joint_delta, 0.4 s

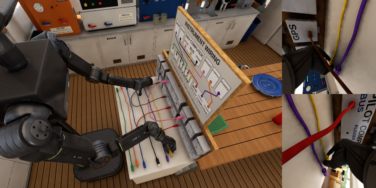R joints 18 6 -23 68 -42 -65 22, 558 -261 811, -3 -70 -72, 100 -4 0, 8, tips 12 26 105, 12 55 106, 6 37 62, -8 34 56, -18 33 50. L joints 20 12 -28 69 -36 -64 23, 565 279 811, 0 70 -72, -100 0 0, 1, tips 13 -30 103, 15 -51 104, 6 -37 59, -9 -34 53, -18 -33 48. Torso joints 831. Base. Camera 353 -406 1661, 13 56 -82, 97 -24 -1

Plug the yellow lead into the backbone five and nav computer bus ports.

R501500500498501501500492t500507500i501491499m500499499r500500500l500500500 L500499500497502501500499t502483494i502519493m500500496r500500497l500499497 B500500500
